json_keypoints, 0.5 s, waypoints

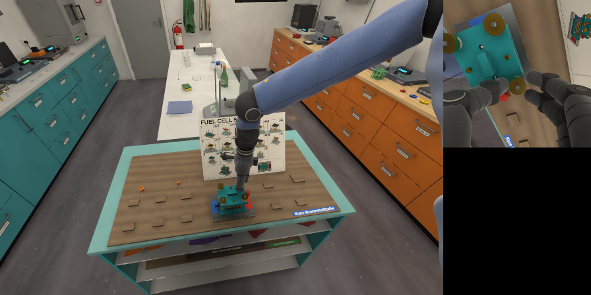R 607 -120 128, 0 0 -100, 95 -30 0, 23, tips 0 -24 177, 15 22 178, -15 22 178. Base. Head -4 42. Camera 141 -10 753, 74 -4 -67, -6 -100 0
{"arm": {"points": [606.1, -119.5, 248.4, 586.0, -113.0, 128.3, 627.3, -126.0, 128.5], "thumb": [0.0, -23.5, 176.7], "index": [15.2, 22.2, 178.0], "middle": [-15.2, 22.4, 177.9]}, "base": [0.0, 0.0, 0.000], "head": [-0.063, 0.733]}

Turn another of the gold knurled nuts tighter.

{"arm": {"points": [604.9, -118.2, 248.1, 589.8, -112.1, 128.1, 620.7, -123.8, 128.2], "thumb": [0.0, -18.7, 176.7], "index": [15.2, 17.2, 178.0], "middle": [-15.2, 17.4, 177.9]}, "head": [-0.066, 0.733]}
